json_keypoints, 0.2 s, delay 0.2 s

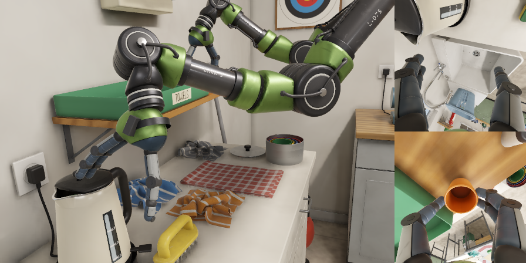R 671 39 390, 0 1 -100, -58 -82 -1, 54, tips 0 -36 145, 12 35 146, -12 36 147. L 532 686 249, 33 34 -88, -94 6 -33, 126, tips 0 75 145, 12 -74 147, -12 -74 147. Base. Camera 176 1068 482, 44 -86 -26, -89 -44 -5
{"right": {"points": [671.1, 37.8, 510.3, 692.4, 69.4, 390.7, 649.5, 9.0, 390.0], "thumb": [0.0, -35.6, 144.8], "index": [11.5, 35.1, 146.4], "middle": [-11.5, 36.0, 146.5]}, "left": {"points": [492.1, 645.1, 354.8, 463.4, 690.9, 225.2, 600.9, 681.7, 273.8], "thumb": [0.0, 75.2, 145.4], "index": [11.5, -74.1, 146.5], "middle": [-11.5, -74.1, 146.5]}, "base": [0.0, 0.0, 0.000]}

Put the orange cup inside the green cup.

{"right": {"points": [603.7, 16.5, 524.6, 629.2, 41.8, 406.3, 594.8, -6.8, 403.5], "thumb": [0.0, -22.7, 142.5], "index": [11.5, 24.4, 144.5], "middle": [-11.5, 25.2, 144.7]}, "left": {"points": [491.6, 645.0, 354.9, 463.1, 690.9, 225.2, 600.5, 681.7, 274.0]}, "base": [-0.1, 0.1, 0.000]}
